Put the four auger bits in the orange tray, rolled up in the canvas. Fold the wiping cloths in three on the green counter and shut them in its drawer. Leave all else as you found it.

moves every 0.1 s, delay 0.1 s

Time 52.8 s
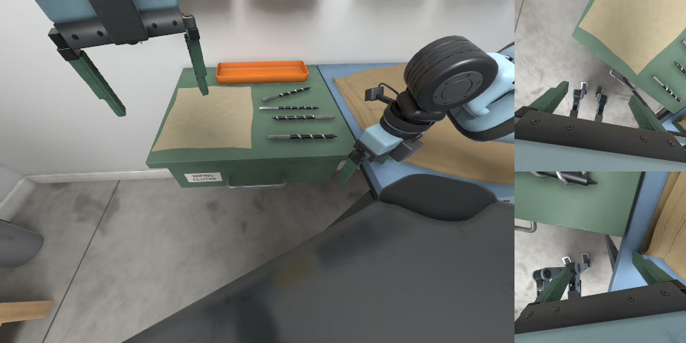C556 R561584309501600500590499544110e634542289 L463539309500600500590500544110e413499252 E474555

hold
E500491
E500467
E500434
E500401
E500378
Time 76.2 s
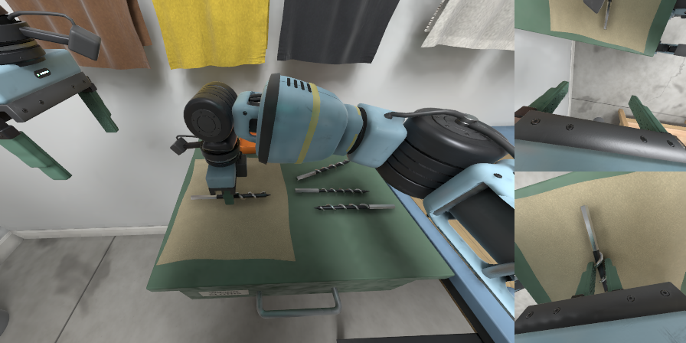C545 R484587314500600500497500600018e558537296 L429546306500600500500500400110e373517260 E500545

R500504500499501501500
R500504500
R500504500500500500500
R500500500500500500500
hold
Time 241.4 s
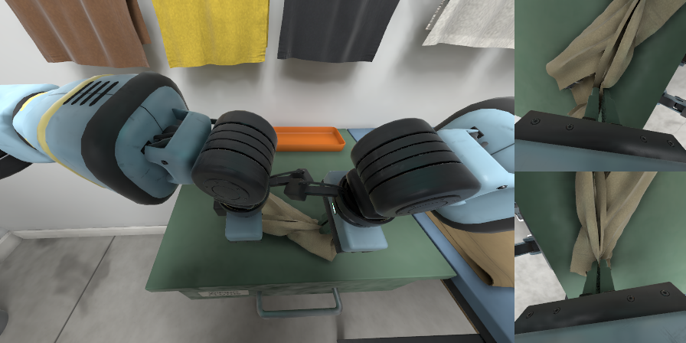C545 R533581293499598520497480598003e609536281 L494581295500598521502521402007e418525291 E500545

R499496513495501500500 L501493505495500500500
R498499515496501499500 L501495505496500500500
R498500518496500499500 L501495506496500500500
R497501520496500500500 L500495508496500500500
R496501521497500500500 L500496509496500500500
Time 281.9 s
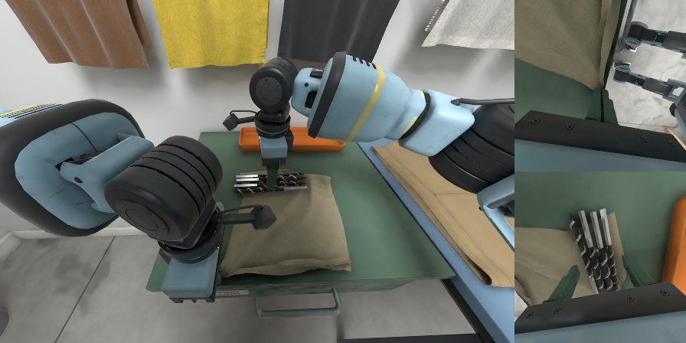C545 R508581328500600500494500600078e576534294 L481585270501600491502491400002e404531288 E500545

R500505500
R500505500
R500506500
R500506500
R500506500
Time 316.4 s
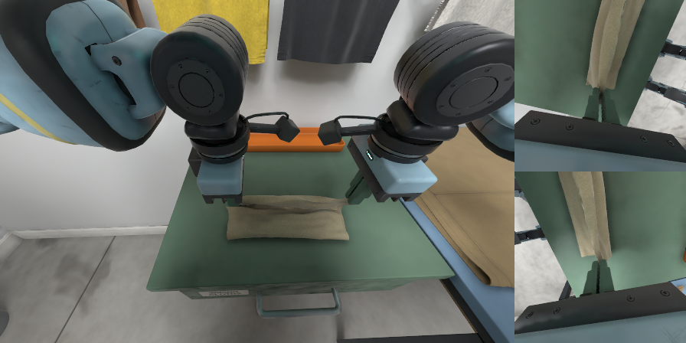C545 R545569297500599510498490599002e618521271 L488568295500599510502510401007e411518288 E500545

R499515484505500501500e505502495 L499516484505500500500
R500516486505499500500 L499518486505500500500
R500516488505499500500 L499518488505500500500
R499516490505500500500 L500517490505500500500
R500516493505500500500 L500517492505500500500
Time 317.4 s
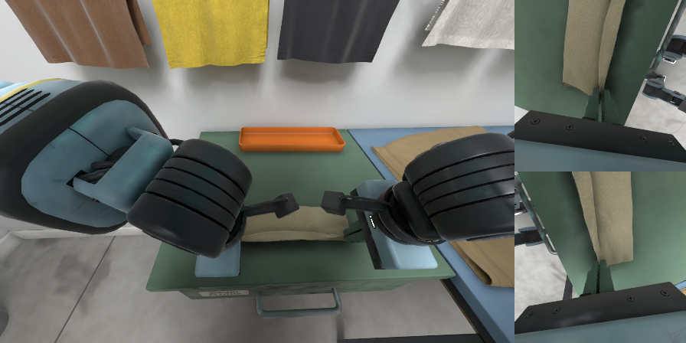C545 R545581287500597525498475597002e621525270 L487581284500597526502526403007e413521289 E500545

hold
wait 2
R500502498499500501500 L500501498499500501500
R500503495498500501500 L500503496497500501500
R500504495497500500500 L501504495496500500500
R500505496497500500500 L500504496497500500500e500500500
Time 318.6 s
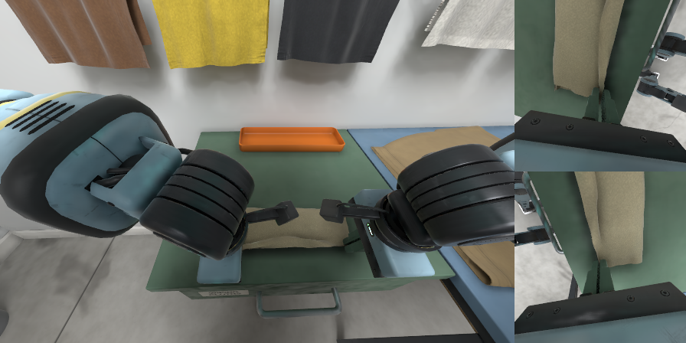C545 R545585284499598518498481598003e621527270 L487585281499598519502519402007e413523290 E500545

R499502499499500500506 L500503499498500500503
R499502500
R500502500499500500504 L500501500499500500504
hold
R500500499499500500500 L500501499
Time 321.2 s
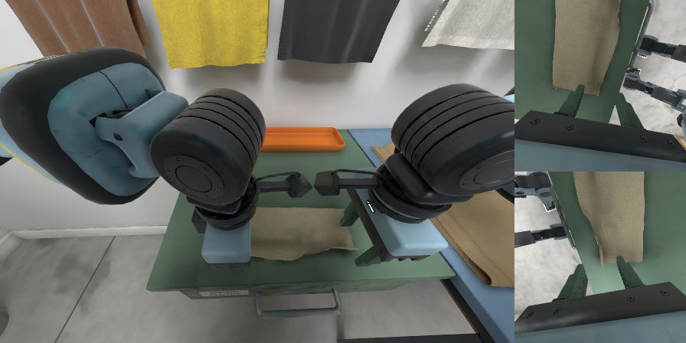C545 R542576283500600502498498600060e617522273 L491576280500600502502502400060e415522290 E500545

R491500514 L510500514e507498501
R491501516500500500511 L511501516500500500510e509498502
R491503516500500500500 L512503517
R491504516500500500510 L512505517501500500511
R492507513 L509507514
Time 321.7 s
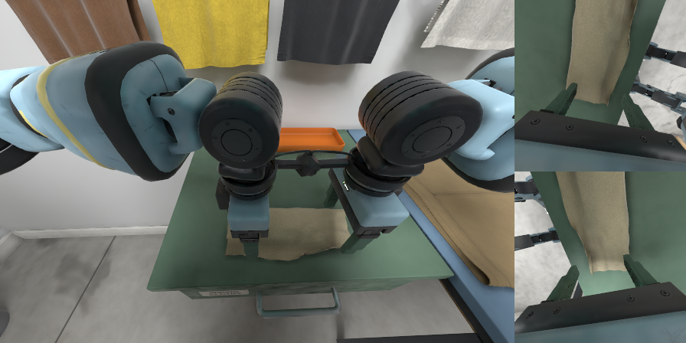C545 R537577292500600500498500600088e610523278 L497577290500600500502500400088e421524292 E500545

R494507510 L507506512
R496509507 L505509507
R498511504 L503512503
R500513502 L501513502
R500513501 L500513502
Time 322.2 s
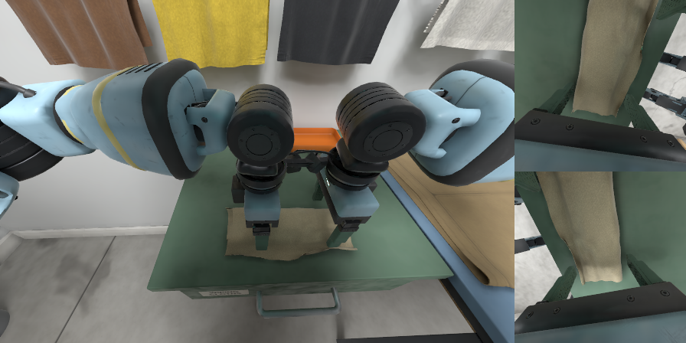C545 R534581296501600500498500600091e608525280 L500581294500600500502500400092e423527293 E500545

R500512500500500501500 L500511501
R500510500 L500509500
R500508500 L500508500
R500506500e500499500 L500507500
R500504500
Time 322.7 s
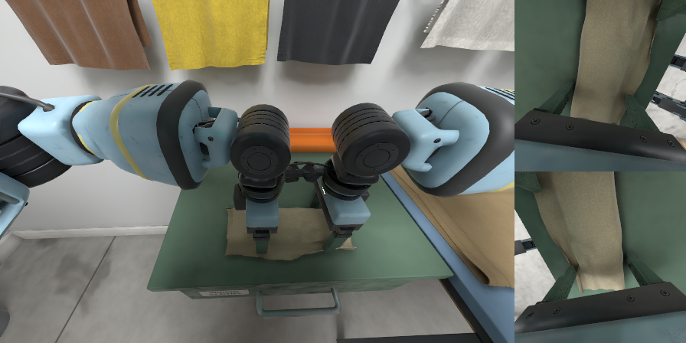C545 R534587296500600500498500600091e609529281 L500587294500600500502500400092e423531293 E500545

hold
hold
hold
R500500500500500500497 L500500500500500500497
hold
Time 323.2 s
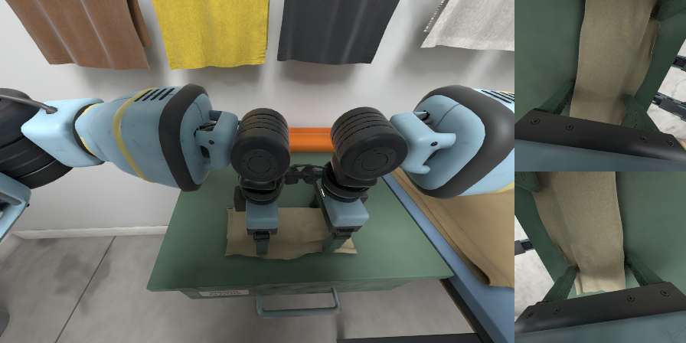C545 R534588296500600500498500600088e609528281 L500588294500600500502500400089e423530293 E500545

hold
R500500500500500500497 L500500500500500500497
hold
hold
R500500500500500500497 L500500500500500500497
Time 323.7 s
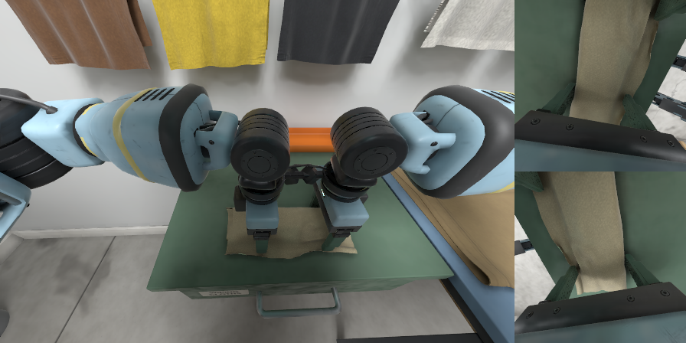C545 R534588296500600500498500600085e609528281 L500588294500600500502500400086e423531293 E500545

hold
R500500500500500500497
hold
R500500500500500500497 L500500500500500500497
hold
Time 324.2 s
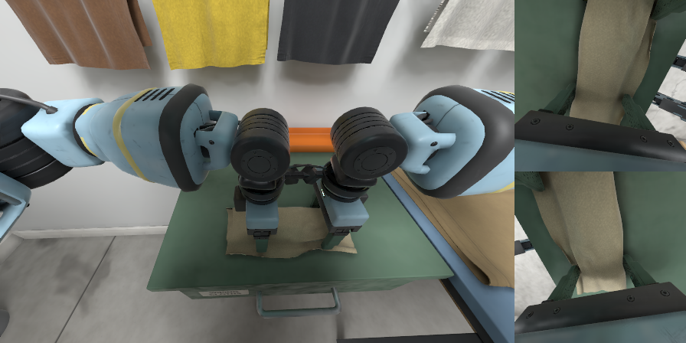C545 R534588296500600500498500600077e609528281 L500588294500600500502500400080e423531293 E500545

L500500500500500500497
hold
R500500500500500500497 L500500500499500500497
hold
R500500500500500500497
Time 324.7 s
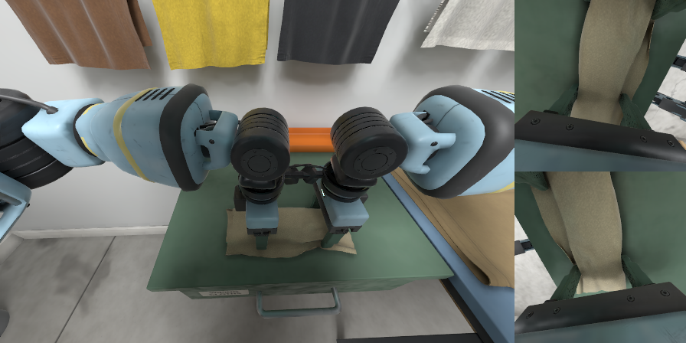C545 R534588296500600500498500600074e609528281 L500588294500600500502500400074e423531293 E500545

hold
R500500500500500500497 L500500500500500500497
hold
R500500500500500500497 L500500500500500500497
hold
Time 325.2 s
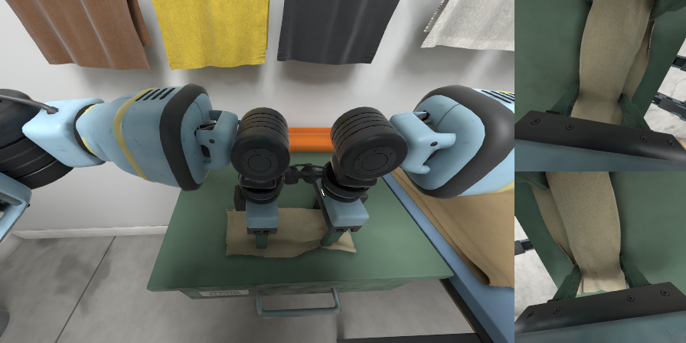C545 R534588296500600500498500600065e609528281 L500588294500600500502500400068e423531293 E500545

L500500500500500500497
hold
R500500500500500500497 L500500499500500500497
hold
hold
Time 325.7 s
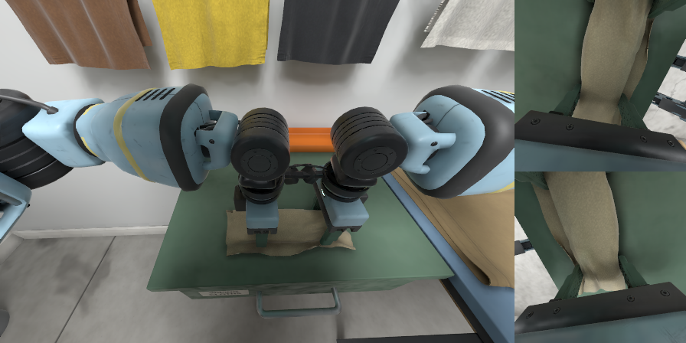C545 R534588296500600500498500600064e609528281 L500588294500600500502500400065e423531293 E500545

L500500500
hold
L500500500500500500500
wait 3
R500499500 L500499500
R500497499 L500497500
R500496499 L500496500
R500495500 L500495500
R500494500 L500494500
R500493500 L500493501
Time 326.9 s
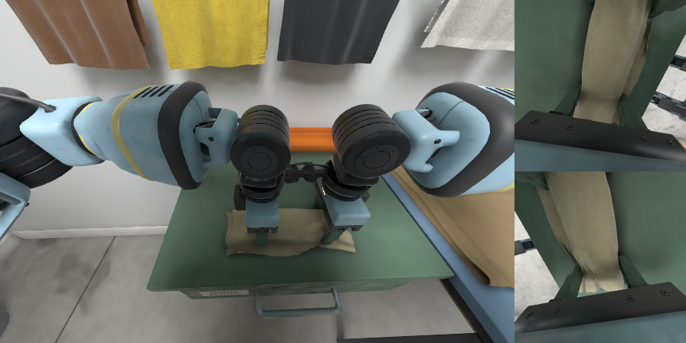C545 R534586296500600500498500600064e609527280 L500586294500600500502500400065e423530293 E500545

R500491500 L500491501e499493499
R500490501 L500490501e500492499
R500490501 L500490501e501493499
R500488502 L501489502e500494499
R500488502 L501488502e500494499
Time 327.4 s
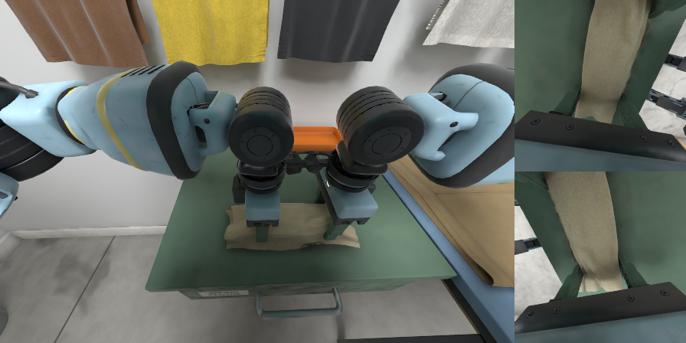C545 R534580296500600500498500600064e609524280 L500580294500600500502500400065e423525292 E500545

R500489502500499499500 L500489502e500494499
R501490503 L501490503501500500500
R501490506501500500500 L501490506502500500500
R502491508502500500500 L502491509502500500500
R502491511502500500500 L502490511502500500500
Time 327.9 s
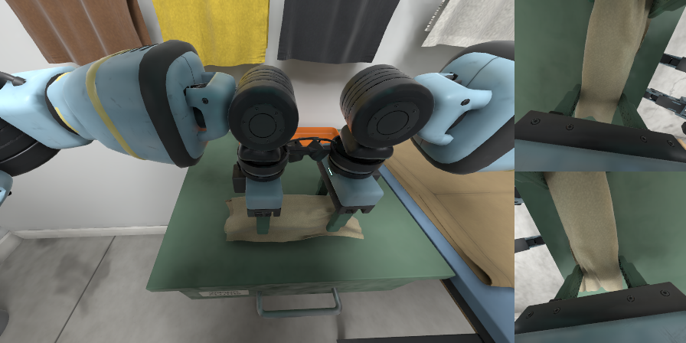C545 R535576298500600501498499600064e608523280 L501576296500600501502501400065e424524292 E500545

R502490514502500500500 L502490513502500500500
R502490515 L503490515502500500500
R502490517502499500500 L504490516502500500500
R502491517e498495500 L504491516502500500500
R502494510 L502494510
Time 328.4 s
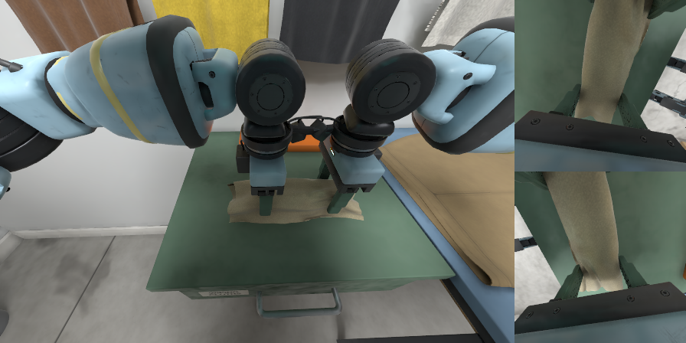C545 R536571307500600504497496600064e607521280 L502571304500600505502505400065e426521292 E500545

R500497503501500500500
L500499500
hold
R500500500 L500500500
hold
R500499502 L500499502501501500500
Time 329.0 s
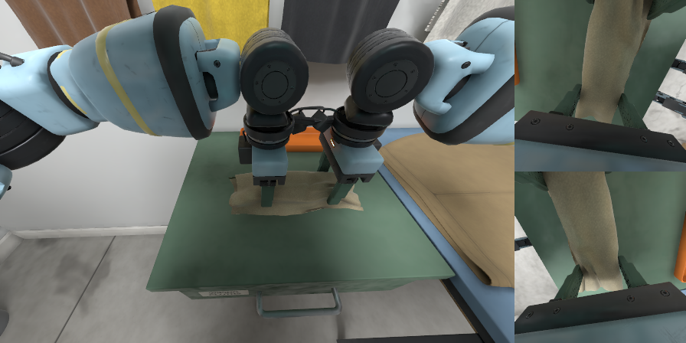C545 R537570308500600505498495600064e607520279 L502570306500600505503505400065e427521292 E500545

R502496512503500501500 L502496512503501500500
R504493523505500501500 L504494523505500500500
R504493528506500501500 L506493528506500500500
R504493529506500500500 L505493528506501500500e508494499
R504494529506500500500 L505494528507501500500e509494499
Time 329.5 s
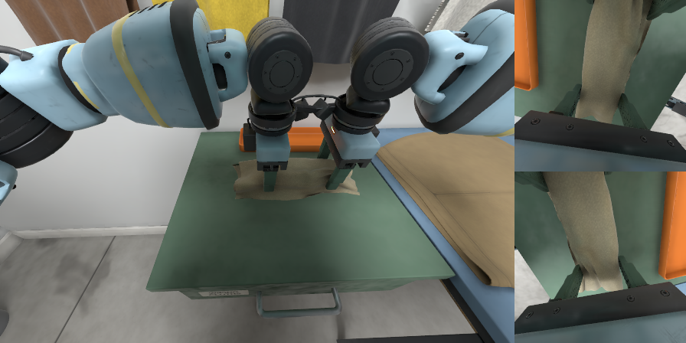C545 R539567320500599513498487599063e607520280 L504567317500599513502513401065e430519292 E500545

R503495529507500501500e497497501 L505495528507500500500e509495499
R504496529507500501500 L506496529507500500500
R504497530507500500497 L506496529506501500497
R504500530506500500500 L505499530506500500500
R504500529506500500497 L504500530507500500497
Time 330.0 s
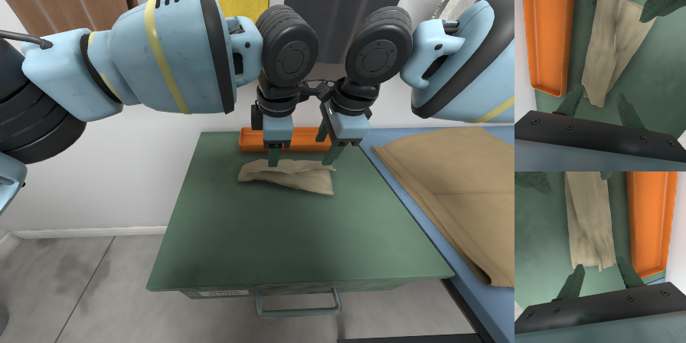C545 R541565336499597525498475597059e605520281 L507565333499597525502525403061e436518292 E500545

R503499518 L503500518
R501499506502500500497 L501500505502500500497
L500499500
R500500499500500500497 L500500500500500499497
hold
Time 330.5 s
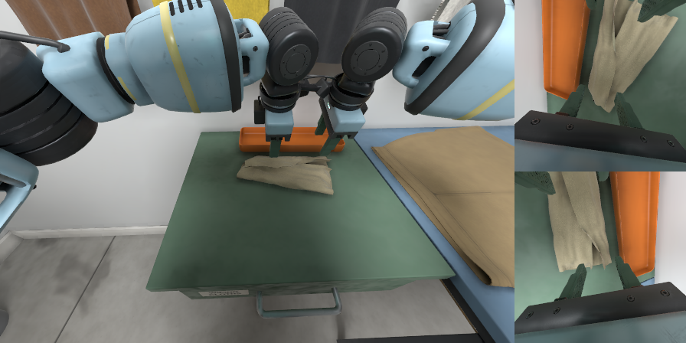C545 R542565340499596529498471596050e604521282 L508565338499596529501529404051e437519292 E500545

R500501500500500500497 L500500500500500500497
hold
R500500500500500500497 L500500500500500500497
hold
R500500500500500500497 L500500500500500500497
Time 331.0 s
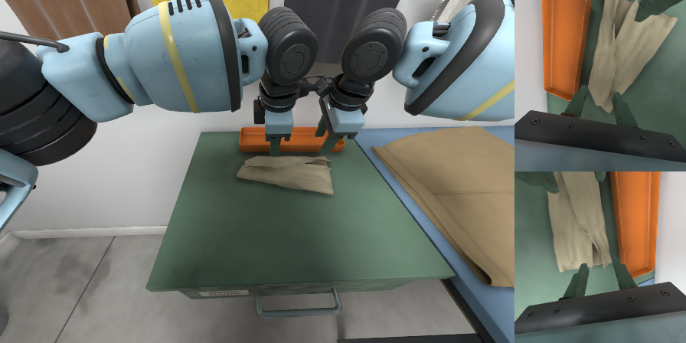C545 R542565340499596529498471596044e604521282 L508565338500596529501529404045e437519292 E500545

L500500500
R500500500500500500497 L500500500500500500497
hold
R501500500500500500503 L499500499500500500503
R504503502498500500500 L492503496503500500500
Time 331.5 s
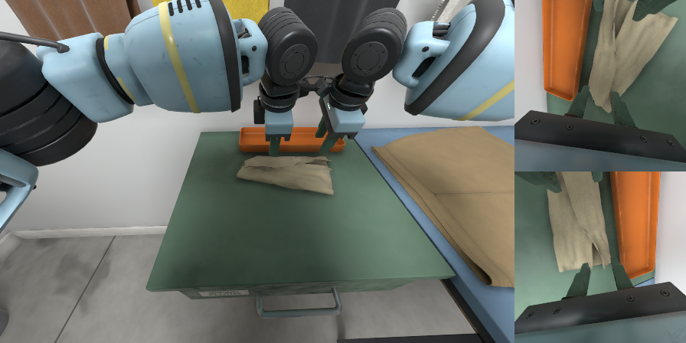C545 R542565340499596529498471596039e604521282 L508565338500596529501529404039e437519292 E500545

R508507504497500500495 L485505492506500500496
R509510506496500500500 L482507492507500500500
R509510505497500500491 L484507493507499500491
R508510505497500500500 L486508494507499500500
R507511505497500499500 L486508496507500500500
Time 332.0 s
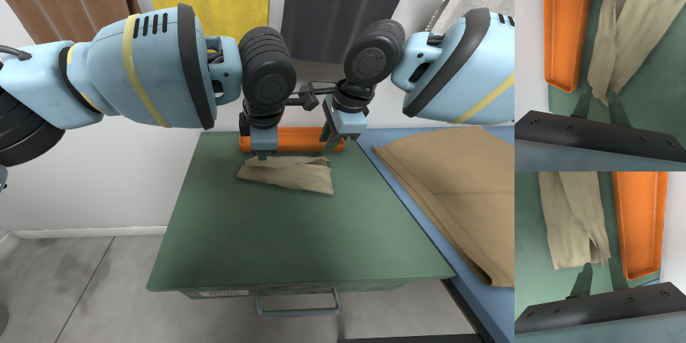C545 R546570343499597523498477597030e605524282 L500569334500591541502541409030e425519291 E500545

R506512505496500499500 L486508498505500501500
R506513505496500500500 L487509500503500501500
R506513505497500500500 L488510501503500500500
R505514504497500500496 L489510501503500500496e488502498
R503514504497500500500 L491510500503500500500e491500498
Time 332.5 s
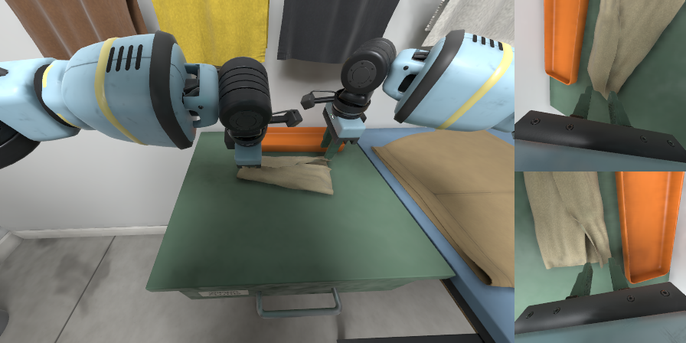C545 R549576345500599517497483599030e604527283 L493573334499588547502547412030e419521291 E500545

R502513503497500500500 L494509501503500500500
R501512502 L497509502
R500511502 L499509503
R500510502 L500509504
R500510501 L500508505
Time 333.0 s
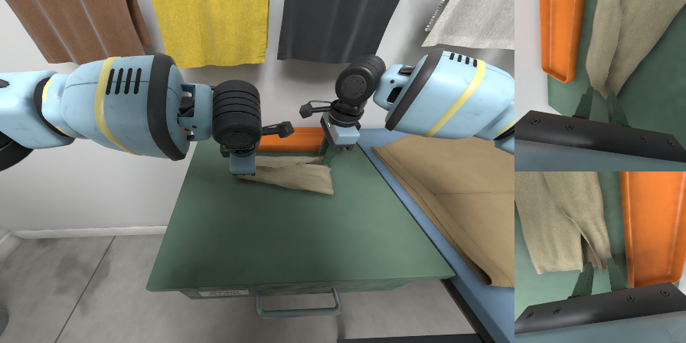C545 R550583347500599514498486599026e603531285 L491579335499587550502550413026e417523291 E500545

R500510501 L500508505
R500508501 L501507505
R500505501e500500500 L501504504
Re501498499 L500501502
hold
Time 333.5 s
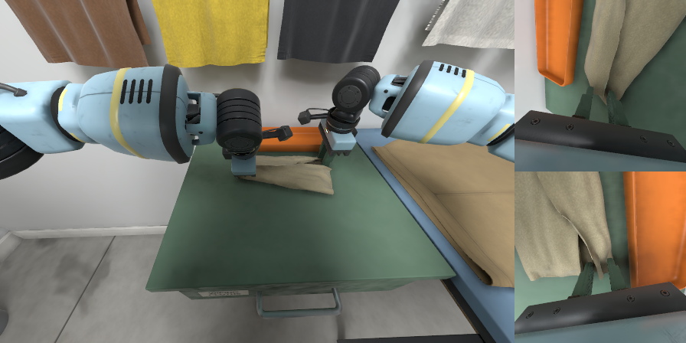C545 R550586347500599514498486599026e603531285 L491581337499587550502550413026e417525291 E500545

hold
hold
R500500500500500500494 L500500500500500500494
hold
hold
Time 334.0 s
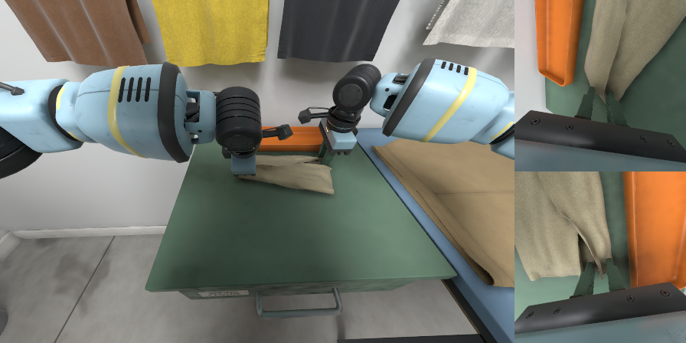C545 R550586347500599514498486599020e603531285 L491580337499587550502550413020e417525291 E500545

hold
R500500500500500500493 L500501500500500500493
hold
R500500500500500500495 L500500499500500500496
hold
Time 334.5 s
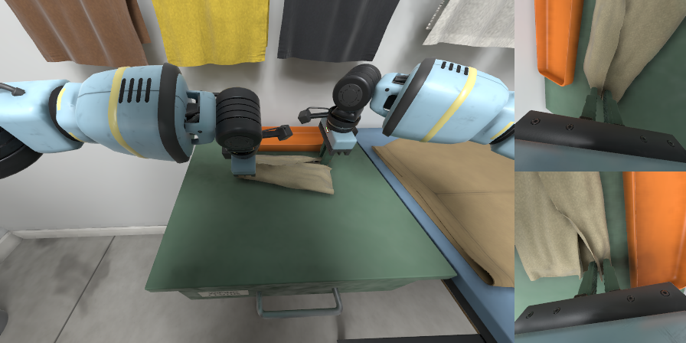C545 R550586347500599514498486599005e603531285 L491581337499587550502550413007e417525291 E500545

hold
R500500500500500500495 L500500501500499500493
hold
L500500500500500500500
hold
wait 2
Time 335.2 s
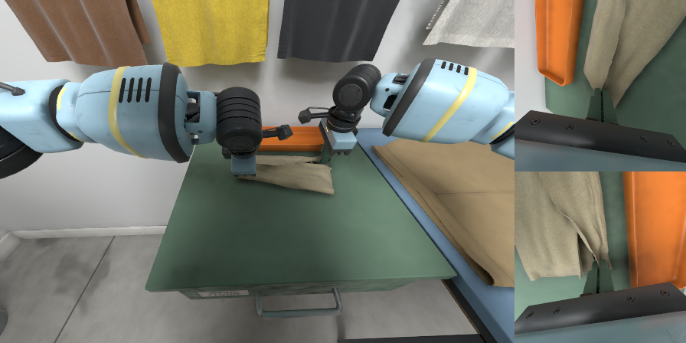C545 R550586347500599514498486599002e603531285 L491581337499587550502550413002e417525291 E500545

R500494499501500500500 L500496501499500500500
R500488499 L500491503497500500500
R499484498501500500500 L500488503497500500500
R499484497502501500500 L500489502497500500500
R499484495 L500488502497500500500
R499484494501500500500 L499488502497501500500e500492498
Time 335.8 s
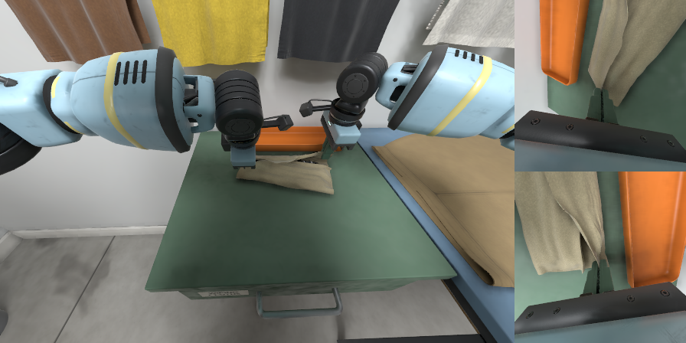C545 R550579346500599517498483599002e604528283 L491576338499589546502546411002e418523291 E500545

R498483493502502500500 L499488501496502500500
R498483491503504500500 L499488500496504500500
R498483488503504500500e504488495 L499487500496505500500
R497482486503504500500 L499486500495505500500
R497481483503505500500 L499486500495504500500
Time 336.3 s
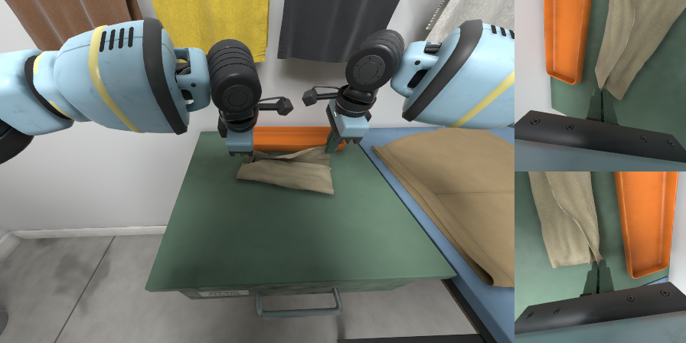C545 R548571341501598521503479598002e606523281 L491570338502592539497539408002e418520290 E500545

R498483483503505500500 L499488500496504501500
R499489489 L500491500
R500497496 L500497500499501500500
hold
hold
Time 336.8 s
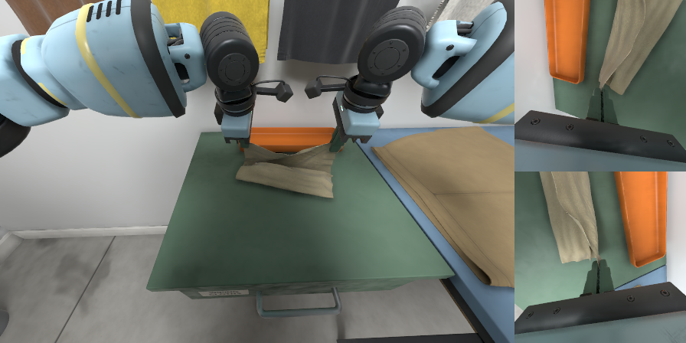C545 R547565335502597524508476597002e608521279 L490565339503594534492535407002e418519290 E500545

hold
hold
R499500493502502500500 L499501496501501500500
R497500487504503499500 L497501493502502500500
R497500484505503499500 L496501491503503500500
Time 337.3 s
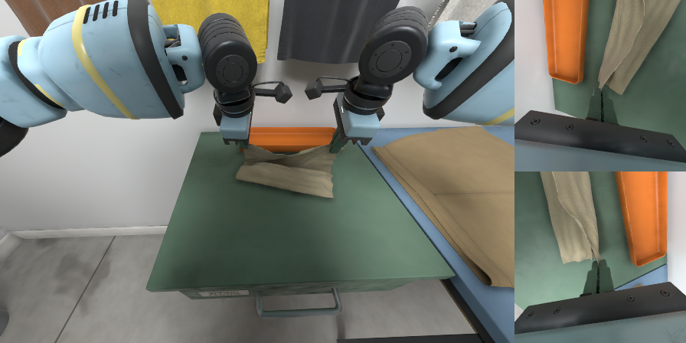C545 R547565333502597526510474596002e609521279 L490566337503594535491535407002e417519289 E500545

R497501484505503499500 L496502491503503500500
R498502485505503500500 L496504491503503500500
R498502486505503500500e504495495 L496504491503503500500
R498503486504503499500 L497504491502503499500
R498504486504502499500 L498504491502502499500
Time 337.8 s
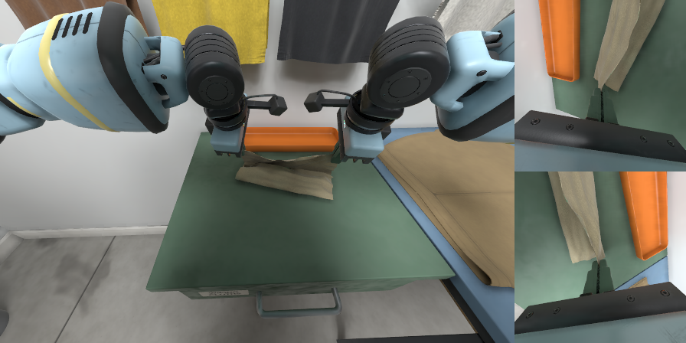C545 R545566325505594534514465593002e612520276 L488567333506591540486541410002e412519288 E500545

R498506486505502499500 L497505492502502500500
R498507487505502499500 L497506491502502500500
R498508487504502499500 L498507490502502500500
R498509487504502500500 L498508491502502500500
R499510488505502500500 L498508491502502499500
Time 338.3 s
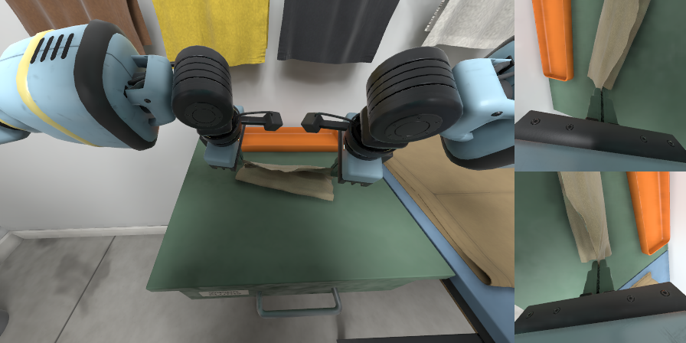C545 R544570317508590542518457588002e613520275 L487571327508589544483545412002e407521287 E500545

R499510489505501499500 L499508491502502499500e495501498
R499506493 L499505494
R499502497
L500500500
hold
hold
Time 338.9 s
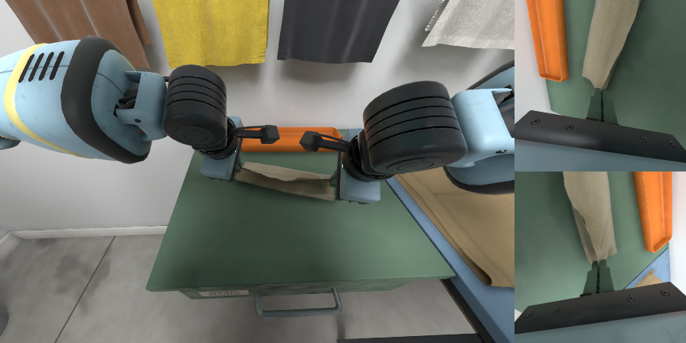C545 R544573314510588546518453586002e613521276 L486573325510589545482546413002e405522286 E500545

R500505496 L499506497501500500500
R499511493 L498511495
R499514492 L498513494
R499513493 L499512495
R499512494 L499513496
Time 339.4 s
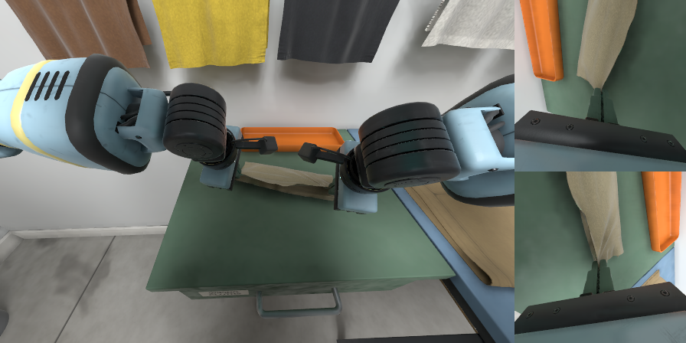C545 R543578311510588546518453586002e613524276 L486578322510588546482547414002e404524286 E500545

R499513494 L499513498
R500512495 L499512498
R500510497500500500510e499502501 L500510499501500501510
R500507498500501501506 L500507499501500500506
R500505499500500501507 L500505500500500500506
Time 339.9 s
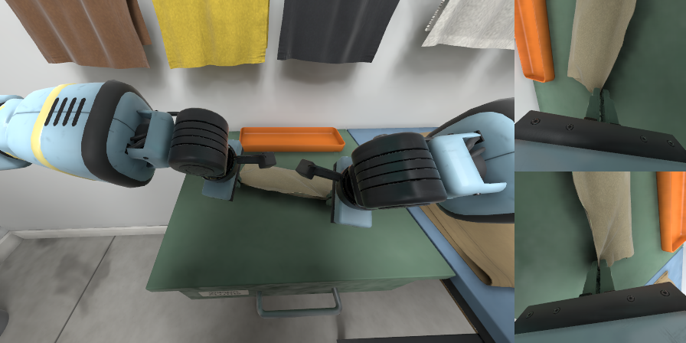C545 R543583309510588546518453586005e613526277 L485584322510588547482548414009e404527287 E500545

R500504500500500500500 L499504500
R500503500500500500504 L500503500500500500509
R500502500 L500502500
R500502499 L500502500
R500501497499500500500 L500501498498500501500
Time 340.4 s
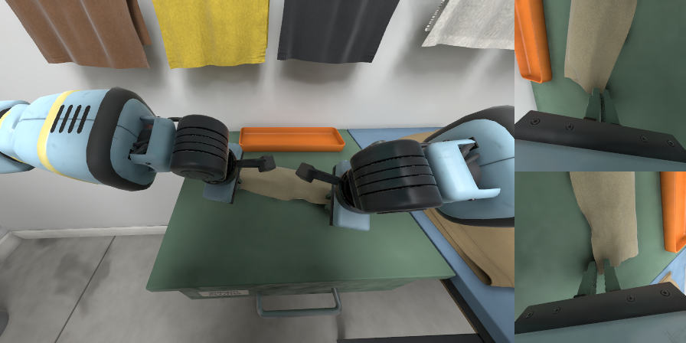C545 R543585309509588546518453586014e613527277 L485585322510588547482548414013e404528287 E500545

R499500495497500500500 L499501496497500501500
R499500493497500500500 L499500493497500501500
R499500492497500500500 L498500491497500500500e500497499
R499500493497500501500 L498500492497500500500e500497499
R498500494497500501504 L498500495497500501504e499496499
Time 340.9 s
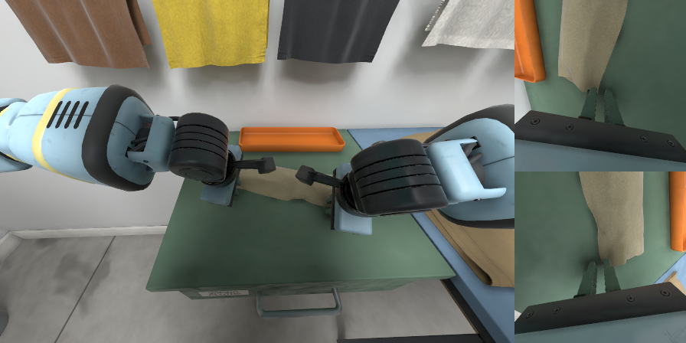C545 R543585305509590542519457588014e613527277 L485585318509590542482543412014e404527287 E500545

R498497498495500501500 L500496497495500501500
R498492500493500501504 L501492500493500501508
R498487502492500502500 L502488501492500502500
R498484503492500502504 L504483501493500502504
R498484504492500501500 L505484501493500502500
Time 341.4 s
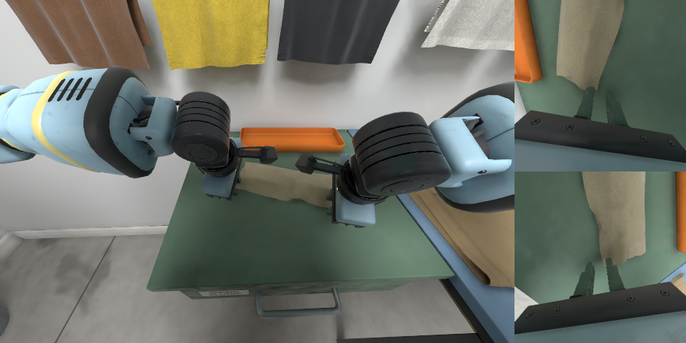C545 R541581305506595532520468593026e613526277 L485582318506595532481533407026e405525287 E500545

R497487505492500501500 L505487503492500501500
R496491507493500501500 L505491504492500502500
R496494508492500502500 L505493506492500502500
R495495510492500502500 L508495507492500502500
R494496513492500502500 L509496509492500501500
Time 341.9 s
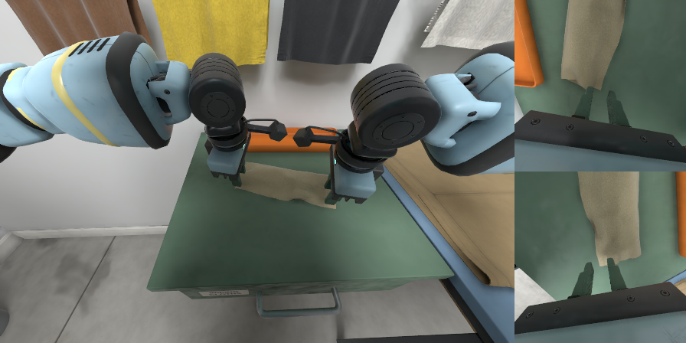C545 R540576309503598517521483596026e611524278 L488576320503598518480518404026e411523289 E500545

R493497516492500501500 L510497511493500501500
R493497517492500501500e487498508 L511498513493500502500
R492498519492500502500 L513499515492500502500e526501505
R493499519493500502500 L513499514492500502500
R495499512496500501500 L508498509
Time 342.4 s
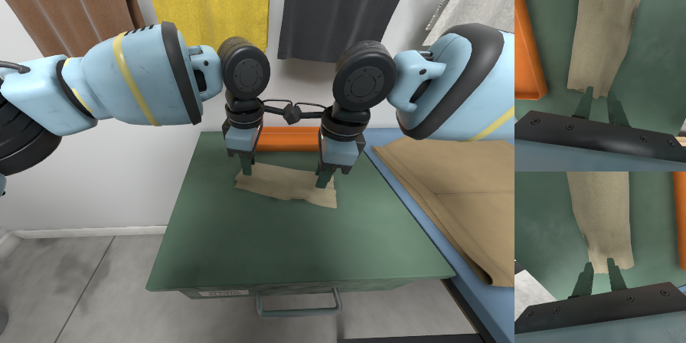C545 R536574319500600501521499598026e603523283 L494574327500600502480502402026e426523292 E500545

hold
hold
R500500500
R501501501 L501501501
R501505503 L507505504
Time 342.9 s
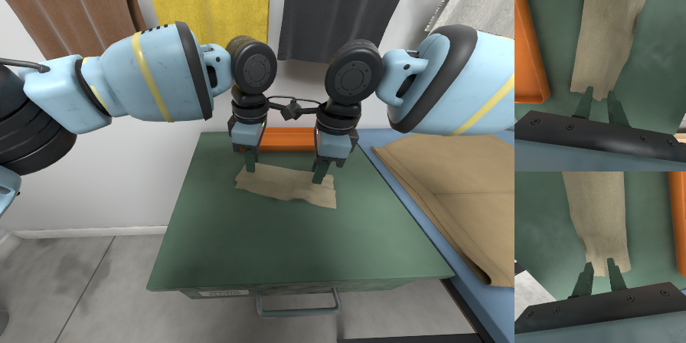C545 R535574320500600500521500598026e602524284 L495574328500600501480501402026e427524292 E500545

R501509505500500500503 L513509506499500500503
R500511505500501500500 L514510505499501500500
R500510504 L510510504
R500509502 L505509503500501499500
R500509501 L503509502
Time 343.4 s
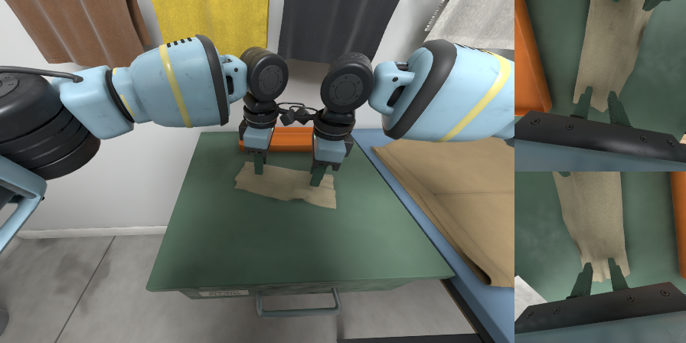C545 R536579322500600500522500598029e601526285 L501579330500600500478500402029e433527294 E500545

R500508501 L501508501
R500507501 L501507500
R500504500 L500504500
hold
hold
